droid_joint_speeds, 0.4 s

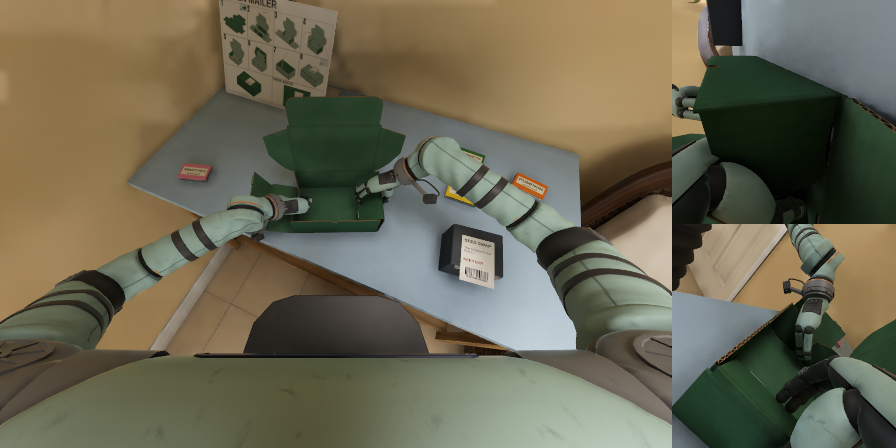R joints 41 42 -42 96 105 -75 -28, 446 -98 806, -1 9 -100, 2 100 9, 47, tips 13 10 105, 18 69 105, 4 70 105. L joints 27 44 -48 110 39 -39 -32, 467 102 771, 70 1 -72, -1 100 0, 0, tips 13 -33 103, 18 -42 105, 4 -41 105. Torso joints 237. Base. Head 0 57. Camera 126 0 1340, 42 0 -91, 0 -100 0

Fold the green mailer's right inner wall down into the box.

[0.05, -0.02, -0.04, -0.03, -0.02, -0.05, 0.01, 0.46, 0.000, 0.008, 0.000, 0.000, -0.007, 0.000, 0.000, 0.000, 0.000, 0.00, 0.00, 0.00, 0.00, 0.00, 0.00, 0.00, 1.00, 0.000, 0.000, 0.000, 0.000, 0.000, 0.000, 0.000, 0.000, 0.000, 0.000, 0.000, 0.000, 0.000, 0.00, 0.00]
